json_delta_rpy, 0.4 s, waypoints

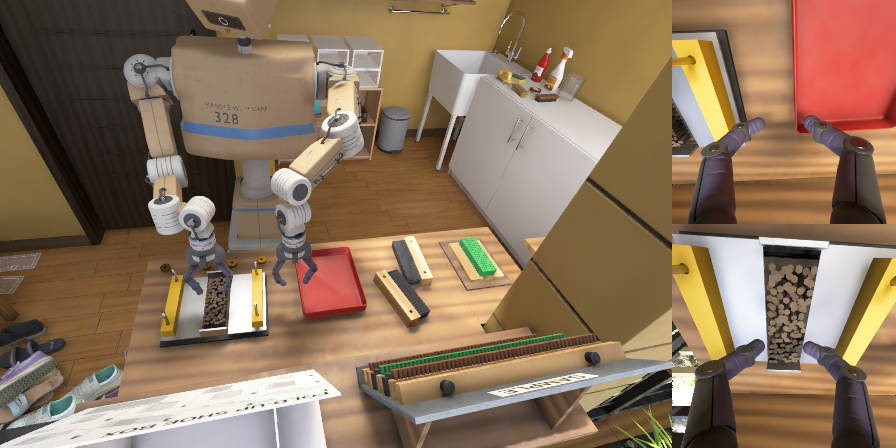R 501 -106 898, 20 1 -98, -5 100 0, 45, tips 0 -31 146, 0 30 147. L 489 118 900, 10 1 -100, -5 100 0, 45, tips 0 31 146, 0 -30 146. Base. Camera 1100 90 1689, -72 15 -68, 13 99 8

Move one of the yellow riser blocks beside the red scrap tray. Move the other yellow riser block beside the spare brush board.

{"right": {"position": {"x": -0.2, "y": 0.4, "z": 0.1}, "rotation": {"roll": 0.1, "pitch": 0.3, "yaw": 0.5}, "grip": 0.36, "thumb": {"thumb_x": 0.0, "thumb_y": 0.2, "thumb_z": 0.0}, "index": {"index_x": 0.0, "index_y": 0.3, "index_z": 0.0}}, "left": {"position": {"x": -0.4, "y": 0.3, "z": -0.3}, "rotation": {"roll": -0.1, "pitch": -0.2, "yaw": -0.1}, "thumb": {"thumb_x": 0.0, "thumb_y": 0.8, "thumb_z": 0.2}, "index": {"index_x": 0.0, "index_y": -0.3, "index_z": 0.1}}, "base": {"forward": 4.5, "left": -81.5, "turn_left": -0.7}}
